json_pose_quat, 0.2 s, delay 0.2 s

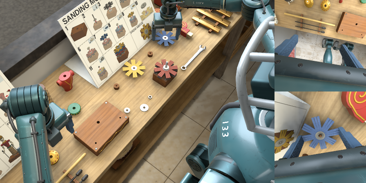R 561 -352 24, 0 0 -100, -73 -69 0, 91. L 442 332 254, 0 0 -100, 0 -100 0, 110. Base. Camera 93 438 952, 34 -44 -83, -77 -63 2
{"right": {"position": [0.561, -0.352, 0.024], "rotation": [0.002, 0.918, -0.396, -0.001], "gripper": 0.091}, "left": {"position": [0.442, 0.332, 0.254], "rotation": [0.000, 1.000, 0.000, 0.000], "gripper": 0.110}, "base": [0.000, 0.000, 0.000]}

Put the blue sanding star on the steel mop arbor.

{"right": {"position": [0.545, -0.331, 0.077], "rotation": [0.001, 0.922, -0.386, 0.000], "gripper": 0.083}}
